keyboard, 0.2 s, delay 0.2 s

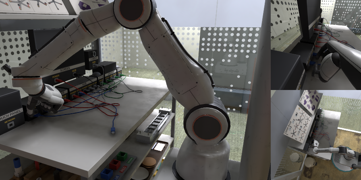R -422 377 892, -46 85 26, 48 0 88, 8, tips 20 47 154, 25 89 157, 9 63 91, -14 61 81, -31 59 74. Base. Camera 415, 0 30 95, 100 1 0

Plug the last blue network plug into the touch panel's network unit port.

> d12 r2 s4 k1 q7 l3 z3 thumb 1 -1 1 middle 0 -1 5 ring 0 -3 6 little 0 -1 3
